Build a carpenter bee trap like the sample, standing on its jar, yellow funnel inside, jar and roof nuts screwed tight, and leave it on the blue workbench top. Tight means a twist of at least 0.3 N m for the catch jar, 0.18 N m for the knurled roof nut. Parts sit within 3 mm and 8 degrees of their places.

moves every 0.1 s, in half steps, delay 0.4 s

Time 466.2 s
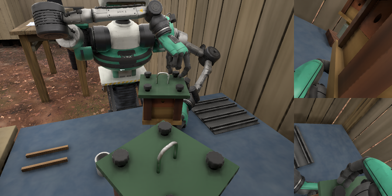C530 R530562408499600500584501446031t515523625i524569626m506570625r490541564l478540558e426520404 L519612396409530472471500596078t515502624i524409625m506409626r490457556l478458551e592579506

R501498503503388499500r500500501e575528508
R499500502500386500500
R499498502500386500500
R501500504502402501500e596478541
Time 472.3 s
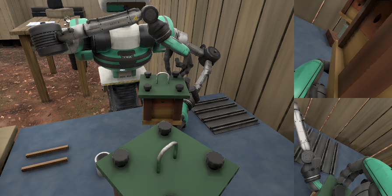C530 R530562408499600499599501516031t515523624i524570626m507570625r490541565l479538559e426534400 L519612396409530472471500596078t515502624i523409626m506409626r490457556l478458551e592579506

R499498504502414501500e585474541
R499498504501442503500e557466536
R499498502497474501500
R500500500
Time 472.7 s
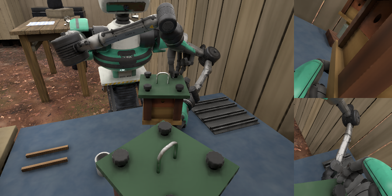C530 R530562408500600499555500584031t515523624i524570626m507570625r490541566l478539560e443539403 L519612396409530472471500596078t515502624i523409626m506409626r490457556l478458551e592579506

R499500497500500500500
hold
hold
R499498502t500505500i500494500m500495500
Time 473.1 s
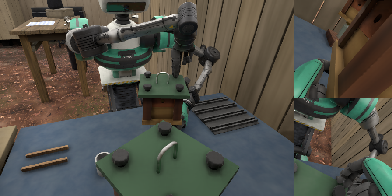C530 R530562409500600500513500599031t515523624i524570626m507570625r490541566l478539560e455534409 L519612396409530472471500596078t515502624i523409626m506409626r490457556l478458551e592579506

Re497488501
Ri499494500m500495500
Rt500504500i499494500m500495500
Rt500499500i500499500m500495500
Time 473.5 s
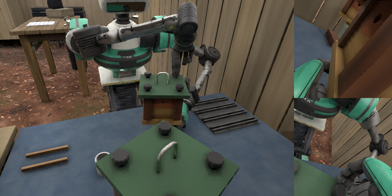C530 R530562409501600500513500599031t515524624i524570626m506570625r490541566l478539560e455534409 L519612396409530472471500596078t515502624i523409626m506409626r490457556l478458551e592579506

R500500500500504500500t500501500i500498500m500499500
R501500498500526500500t500508498i499495498m500498498r500500499l501500499
R501500498500552500500t501515496i499492497m499495497r500500497l501500497
R499500497500580500500
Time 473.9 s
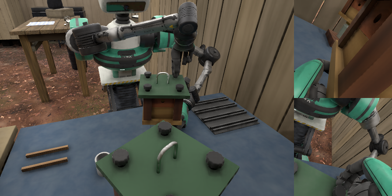C530 R530562409500600500513500599021t515527625i524564626m507563626r490541566l478539560e455533409 L519612396409530472471500596078t515502624i523409626m506409626r490457556l478458551e592579506

R499500497500602500500t503514496i499492498m500494498r500500497l501500497e393488466
R498498499500614500500t503515496i498491498m500493498r500500497l501500497
R500498500501614498500t503516495i498490497m500493497e403448495
R500500500501610498500r500500497l500500498
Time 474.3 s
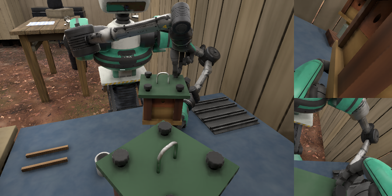C530 R530562409500600500538500592019t514529624i524563625m506563625r490541564l479539558e449534406 L519612396409530472471500596078t515502624i523409626m506409626r490457556l478458551e592579506

R500498500501606498500l500500498
R499498502501604498500r500501497
R499498502501604498500e497402554
R499498502500608500500r500501498l500501499
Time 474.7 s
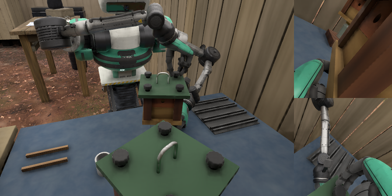C530 R530562408499600500593501536018t515529624i524563626m506562625r490540561l479539555e428528402 L519612396409530472471500596078t515502624i523409626m506409626r490457556l478458551e592579506

R499498502500612500500
R499498502500614500500
R499498502499616502500t504517495r499501499l500501499e584466551
R499498502499616502500
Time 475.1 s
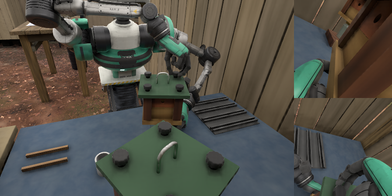C530 R530562408500600500592500460018t514529624i524562625m506562625r490541558l479539553e422510409 L519612396409530472471500596078t515502624i523409626m506409626r490457556l478458551e592579506

R499500502499616502500e599522520
R499500504499616502500e601566489
R499500502501614503500e598592478 Li500519500m499518498
R499500502501602503500e585576497
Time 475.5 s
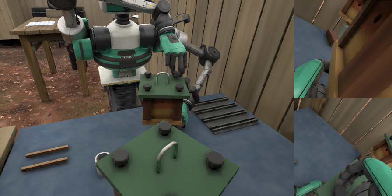C530 R530562408500600501532501405018t515529624i524562625m506562625r490542557l478541552e435497422 L519612396409530472471500596078t515502624i523409626m506409626r490457556l478458551e592579506

R499500504501582503500e564538522
R498500506501552503500
R499500504502522501500e516502514
R497500501502506501500
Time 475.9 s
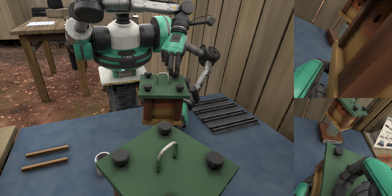C530 R530562408501600500452500412018t515529624i524562625m506562625r490542557l478541551e455507422 L519612396409530472471499596078t515502624i524409626m505409626r490457556l478458551e592579506

hold
R499498502
hold
Rt502512497i498493498m500496499r500501499l500501500
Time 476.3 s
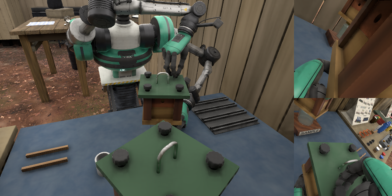C530 R530562409500600500427500432018t515529624i524562625m506562624r490542557l478541551e463512425 L519612396409530472471500596078t515502624i524409626m505409626r490457556l478458551e592579506

Rt501503499i500498499m500499499r500500499l500501500
R499500502500494500500t500499500i500501500m500501500r500499500l500499500
R500500500500472500500t500499500i500501500m500501500r500500501l500499500
R500500500500444500500t500498500i500502500m500502500
R498500499500416500500t500498500i500502500m500503500
R498500499500396500500t500496500i500504500m500504500e421498446
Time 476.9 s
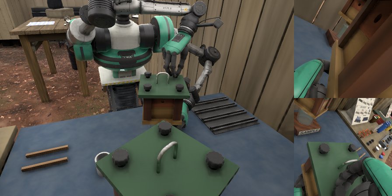C530 R530562409500600500427500432019t515528624i524563626m506563625r490543556l478542551e464512426 L519612396409530472471500596078t515502624i524409626m505409626r490457556l478458551e592579506

R501498498500388500500t500498500i500504500m500504500r500499501l501500501
R501498498501386498500r500498503l501498503
R500498500501386498500m500502500r500498504l501499505e405522451
R500498500501386498500i499501500r500499506
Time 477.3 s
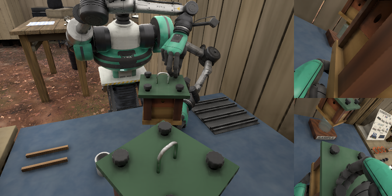C530 R530562409500600500457500410024t515526624i524566626m506565625r490542557l478541551e456509421 L519612396409530472471500596078t515502624i524409626m505409626r490457556l478458551e592579506

R501500498501386498500i499500500r500500505l500500502
R501500498501388498500l500500502e434562463
R501500498501390498500r500500502
R501500498501392498500l501500502
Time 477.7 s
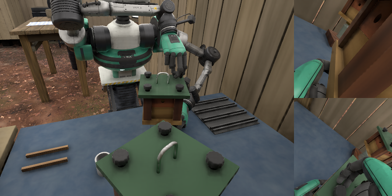C530 R530562409499600500539500408030t515524624i524570626m506569625r490540560l478539554e437512410 L519612396409530472471500596078t515502624i524409626m505409626r490457556l478458551e592579506

R501500496502392501500r500500501
R501500498502392501500l500500502
R502502501502390501500l500500501e558548498
R502502501503386499500e577524509
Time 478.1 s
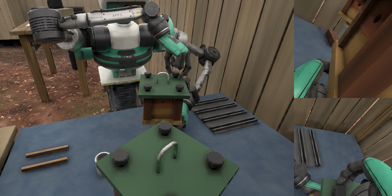C530 R530562409499600499594500467031t515524624i523570626m506570625r490540565l478539557e424524402 L519612396409530472471500596078t515502624i524409626m505409626r490457556l478458551e592579506

R502500501502384501500
R501498503500388500500
R501500504500404500500e594484540
R499500504501426503500e568466542
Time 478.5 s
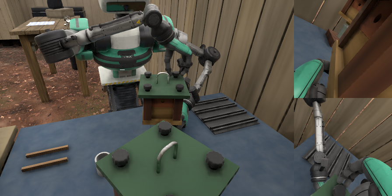C530 R530562408499600499589501545031t515524624i523570626m506570625r490540566l478539559e430537400 L519612396409530472471500596078t515502624i524409626m505409626r490457556l478458551e592579506

R497498501499458502500
hold
hold
hold
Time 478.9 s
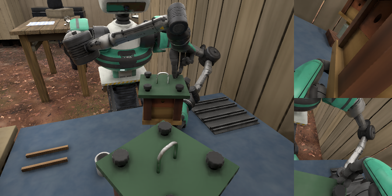C530 R531562409501600500531500595031t515524624i523570626m506570625r490540566l478539559e450538406 L519612396409530472471500596078t515502624i524409626m505409626r490457556l478458551e592579506

Rt500501501i500497500m500499501
Rt500504501i500494500m500496501e497490501
Rt500505500i500494500
Rt500506500i500494500m500494500
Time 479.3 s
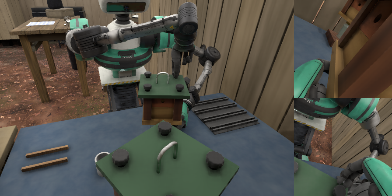C530 R530562409500600500513500599031t515524624i523570626m506570625r490540566l478539559e455535409 L519612396409530472471500596078t515502624i524409626m505409626r490457556l478458551e592579506

Rt500506500i500499500m500494500
R500500500500504500500t500501499m500494499
R500500500500526500500t500505499i500495499m500498499
R500500500500552500500t501511497i499492498m500496498r500500498l501500499
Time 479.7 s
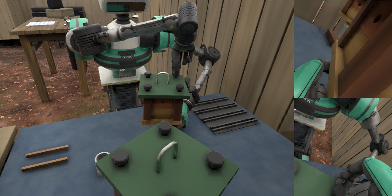C530 R530562409500600500513500599023t515527625i524565626m506566626r490540566l478539559e455533409 L519612396409530472471500596078t515502624i524409626m505409626r490457556l478458551e592579506

R499500497500582500500t502517495i499491497m499494497r500500497l501500497e411496464
R499500497500602500500t503518495i498491497m499493497
R498498499501612498500t503518495i498490497m499492497r500500497l501500497e391470478
R500498500501614498500t503518495i498489497r500500497
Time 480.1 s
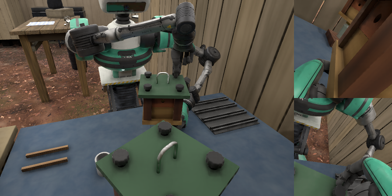C530 R530562409500600500525500597020t514528625i524563626m507563626r490540566l478539559e453534408 L519612396409530472471500596078t515502624i524409626m505409626r490457556l478458551e592579506

R500498500501612498500l500500498e423436510
R500498500501606498500t503519494r500500497l500500498e445418526
R499498502501604498500 Lt503464498i498519499m500518497
R499498502501604498500r500501497l500501498
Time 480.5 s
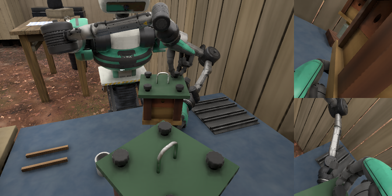C530 R530562408499600499584501554018t514529624i524563626m506562625r490540562l479539556e433531402 L519612396409530472471500596078t515502624i524409626m505409626r490457556l478458551e592579506

R499498502501606498500e525404565
R501498503500610500500
R501500503499614502500r500501499l500501499
R499500502499616502500e585470548
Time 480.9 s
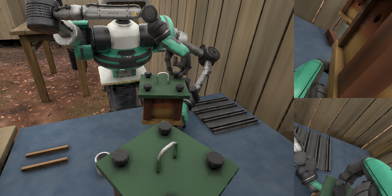C530 R530562408499600500598501478018t514529624i524563626m506562625r490540559l479540553e422515407 L519612396409530472471500596078t515502624i524409626m506409626r490457556l478458551e592579506

R499498502499616502500
R499500502499616502500r499501499l500501499e599524518
R501500503499616502500e601568489
R501500503501616503500e598596478
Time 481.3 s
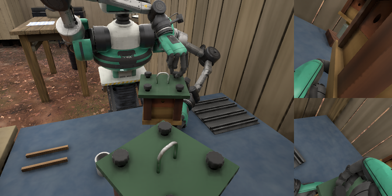C530 R530562408500600501552501414018t514529624i524563626m506562625r490541557l478541552e430497420 L519612396409530472471500596078t515502624i523409625m506409626r490457556l478458551e592579506

R499500504501602503500
R499500504501582503500t505519494r500501499
R498500506501552503500e538512525
R499500504502522501500
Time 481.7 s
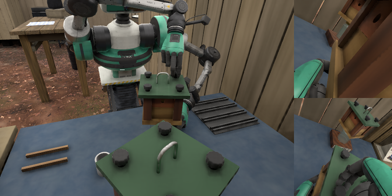C530 R530562408501600500470500405018t514529624i524563626m506562625r490542556l478542551e450502423 L519612396409530472471500596078t515502624i523409625m506409625r490457556l478458551e592579506

hold
hold
hold
hold
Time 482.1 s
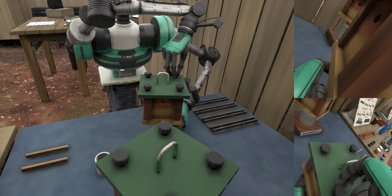C530 R530562409500600500427500432018t515529624i524563626m506562625r490543556l478542551e463512425 L519612396409530472471500596078t515502624i524409625m506409625r490457556l478458551e592579506

R499500502
R499502502
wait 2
Rt503513497i498492498m500495498
R500502500500498500500t501504499i500498499m500498499
R500502500500476500500t500499500i500501500m500501500
R500500500500448500500t500499500i500501500m500502500
R498500499500418500500t499498500i500502500m500502500
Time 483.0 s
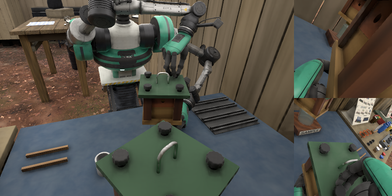C530 R530562409500600500427500432018t515529624i524563626m506562625r490543556l478542551e464512426 L519612396409530472471500596078t515502624i524409625m506409625r490457556l478458551e592579506

R498500499500396500500t499498500i500502500m500503500e423498447
R500498500500386500500t500495500i500506500m500506500r500499502l500499501
R501498498500386500500t500497500i500505500r500498504l500499503e408514446
R501498498500386500500i500502499m501503500l500499504
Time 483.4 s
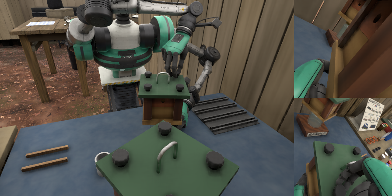C530 R530562409500600500441500420022t515528625i524565626m505563625r490543556l478542551e460510424 L519612396409530472471500596078t515502624i524409625m506409625r490457556l478458551e592579506

R500500500501386498500r500499506l501498506e408534454
R500500500501388498500
R501498498501388498500r500500504l501500502
R501500498501388498500l500500502
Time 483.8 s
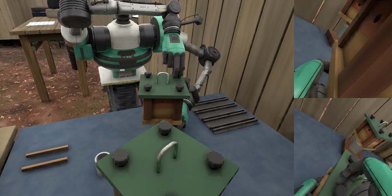C530 R530563409499600500517500401031t515524625i524570626m505569625r490542558l478541552e443511413 L519612396409530472471500596078t515502624i524409625m506409625r490457556l478458551e592579506

R501500498503390499500r500500502e477568475
R501500496503392499500
R501498498503392499500
R502500501502390501500r500500501
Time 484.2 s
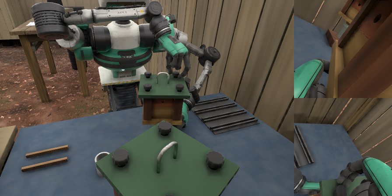C530 R530562409499600499585501447031t515523625i524570625m506570625r490541564l478540558e426521404 L519612396409530472471500596078t515502624i524409625m506409625r490457556l478458551e592579506

R502500501502388501500e575528508
R502502501502386501500
R499500502500386500500
R499500504502402501500e594484540
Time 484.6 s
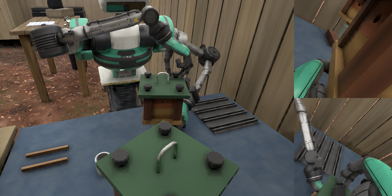C530 R530562409499600499597501524031t515523625i524570625m506570625r490541565l478539559e426535400 L519612396409530472471500596078t515502624i524409625m506409625r490457556l478458551e592579506

R499500504502424501500e573464539
R499498502499454502500
Lt502464499
hold
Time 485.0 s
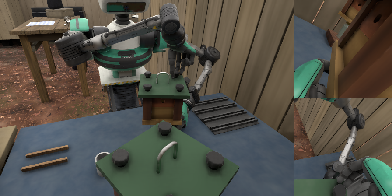C530 R530562409501600499547500588031t515523625i524570625m506570625r490541566l478540559e445540403 L519612396409530472471500596078t515502624i524409625m506409625r490457556l478458551e592579506

hold
Rt500503500i500499500m500498500e497492501
Rt500506500i500496500m500495500
Rt500506500m500495500
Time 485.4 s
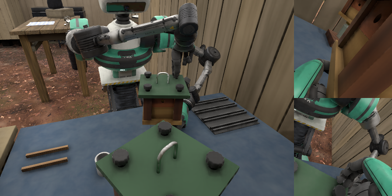C530 R530562409500600500512500599031t515523625i524570625m506570625r490541566l478540559e455535409 L519612396409530472471500596078t515502624i524409625m506409625r490457556l478458551e592579506

Rt500506500i500495500m500495500
Rt500500499i500495500m500495500
R499498502500504500500m500497500
R500498500500526500500t501507499i499499500m500498499
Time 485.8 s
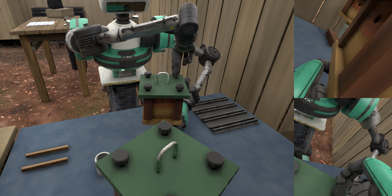C530 R530562409500600500512500599027t515526625i524568625m506568625r490541566l478540559e455534409 L519612396409530472471500596078t515502624i523409625m506409625r490457556l478458551e592579506

R501500498500552500500t502516497i499498499m500496498r500500498l501500498e442500472
R499498497500582500500t502521495i498494498m499493497r500500497
R498498499500602500500t502519494i498492497m499492496l501501497e389484467
R500498500501612498500t502519494i498490497m499491496r500500497
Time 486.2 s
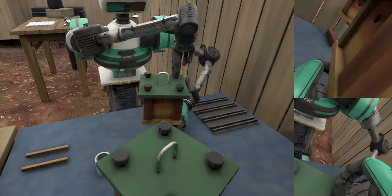C530 R530562409500600500514500599022t515526624i524564626m507563626r490541566l478540559e455534409 L519612396409530472471500596078t515502624i523409625m506409625r490457556l478458551e592579506

R500498500501614498500r500500497l501500498e401452494
R499498502501610498500l500500498
R499498502501606498500r500500497l500500498
R501498503501604498500e474408540
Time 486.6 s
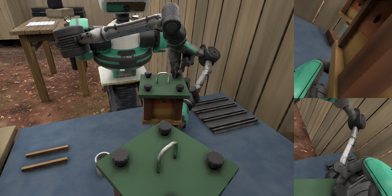C530 R530563408499600499564501577019t515530625i524565625m506563625r490540563l479540557e438532403 L519612396409530472471500596078t515503624i523410625m506409625r490457556l478458551e592579506

R501498503501604498500r500501497l500501498
R501498503500606500500
R501498503500612500500e552412572
R502498501500614500500r500501498l500501498
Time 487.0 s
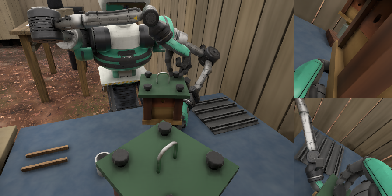C530 R530563408499600500600501507018t514530625i523565625m506563625r490540560l479540554e423520404 L519612396409530472471499596078t515502624i523410625m506409625r490457556l478458551e592579506

R500498500499616502500e584468551
R500498500499616502500e595496538
R502498501499616502500e599526519
R501498503499616502500e601562494
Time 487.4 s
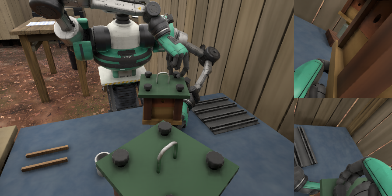C530 R530563409500600501575501434018t514530625i523564625m505563625r490541558l478541552e427500416 L519612396409530472471499596078t515503624i523410625m506409625r490457556l478458551e592579506

R501500503499616502500e599594481
R499500502501602503500
R499500504503582503500
R499498504501552503500e540510526
